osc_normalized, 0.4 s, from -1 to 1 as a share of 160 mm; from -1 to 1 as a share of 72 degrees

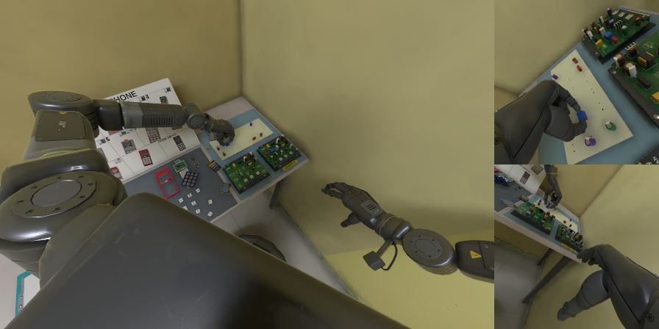R 330 -147 905, 19 23 -95, 63 72 30, 96, tips 15 -12 123, 21 106 124, 4 106 125, -13 107 122, -28 104 102. L 464 334 832, 0 0 -100, -86 50 0, 10, tips 15 -28 124, 16 -64 125, 6 -43 74, -10 -40 66, -22 -40 59. Base. Head 26 57. Camera 58 31 1424, 48 23 -85, 44 -90 0

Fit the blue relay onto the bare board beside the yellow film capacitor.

[0.000, 0.000, 0.000, 0.000, 0.000, 0.000, -1.00, 0.000, 0.000, 0.000, 0.000, 0.000, 0.000, 0.000, 0.000, 0.000, 0.000, 0.000, 0.000, 0.000, 0.000, 0.000, -0.003, -0.001, -0.025, 0.000, 0.000, 0.000, 0.87, 0.001, -0.002, 0.000, -0.001, 0.012, 0.004, 0.000, 0.000, 0.000, 0.000, 0.000, 0.000, 0.000, 0.000, 0.000, 0.000, 0.000, 0.000, 0.000, 0.000]
